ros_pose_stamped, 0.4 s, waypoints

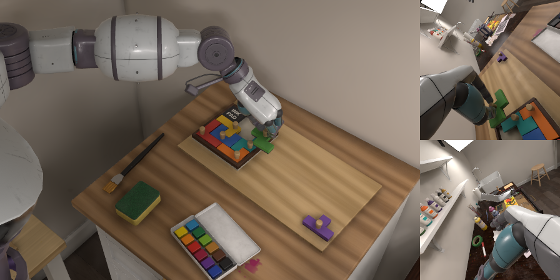R 503 -559 283, 85 -11 -52, -23 -96 -17, 119, tips 21 -14 152, 30 130 154, 6 130 155. L 755 96 107, 32 -2 -95, 3 100 -1, 1, tips 21 -43 153, 24 -73 155, 9 -55 80. Base. Camera -23 -399 1082, 51 44 -74, 65 -76 -1
right_pose: {position: {x: 0.5033, y: -0.5589, z: 0.2825}, orientation: {x: -0.859, y: 0.143, z: -0.492, w: 0.018}}
right_gripper: {position: 0.1190}
right_thumb: {thumb_x: 0.0213, thumb_y: -0.0136, thumb_z: 0.1519}
right_index: {index_x: 0.0299, index_y: 0.1296, index_z: 0.1536}
right_middle: {middle_x: 0.0057, middle_y: 0.1302, middle_z: 0.1545}
left_pose: {position: {x: 0.7554, y: 0.0958, z: 0.1073}, orientation: {x: 0.014, y: 0.986, z: -0.008, w: 0.165}}
left_gripper: {position: 0.0007}
left_thumb: {thumb_x: 0.0214, thumb_y: -0.0432, thumb_z: 0.1527}
left_index: {index_x: 0.0240, index_y: -0.0731, index_z: 0.1548}
left_middle: {middle_x: 0.0087, middle_y: -0.0555, middle_z: 0.0796}
base: {forward: 0.0000, left: 0.0000, turn_left: 0.000}

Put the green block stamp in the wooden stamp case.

right_pose: {position: {x: 0.5033, y: -0.5590, z: 0.2817}, orientation: {x: -0.859, y: 0.143, z: -0.491, w: 0.018}}
left_pose: {position: {x: 0.7838, y: 0.1607, z: 0.1016}, orientation: {x: 0.037, y: 0.986, z: -0.015, w: 0.159}}
left_gripper: {position: 0.0000}
left_thumb: {thumb_x: 0.0221, thumb_y: -0.0513, thumb_z: 0.1505}
left_index: {index_x: 0.0249, index_y: -0.0647, index_z: 0.1523}
left_middle: {middle_x: 0.0087, middle_y: -0.0554, middle_z: 0.0794}
